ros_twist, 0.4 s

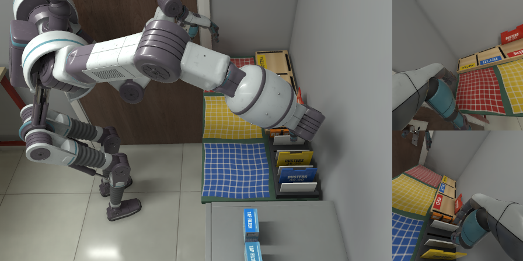R 739 -629 180, 7 4 -100, 67 74 8, 26, tips 21 35 153, 30 81 155, 5 82 155. L 654 -28 202, 0 0 -100, -100 0 0, 119, tips 21 14 152, 30 -130 154, 6 -130 154. Base. Camera 192 -1179 1125, 20 59 -78, 91 -41 -8

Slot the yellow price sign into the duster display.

right_twist: {linear: {x: -0.025, y: -0.077, z: -0.017}, angular: {x: -0.09, y: 0.11, z: 0.49}}
right_gripper: {position: 0.027}
right_thumb: {thumb_x: 0.000, thumb_y: 0.000, thumb_z: 0.000}
right_index: {index_x: 0.000, index_y: 0.000, index_z: 0.000}
right_middle: {middle_x: 0.000, middle_y: 0.000, middle_z: 0.000}
left_twist: {linear: {x: 0.000, y: 0.000, z: 0.000}, angular: {x: 0.00, y: 0.00, z: 0.00}}
left_gripper: {position: 0.119}
left_thumb: {thumb_x: 0.000, thumb_y: 0.000, thumb_z: 0.000}
left_index: {index_x: 0.000, index_y: 0.000, index_z: 0.000}
left_middle: {middle_x: 0.000, middle_y: 0.000, middle_z: 0.000}
cmd_vel: {linear: {x: 0.000, y: 0.000}, angular: {z: 0.000}}
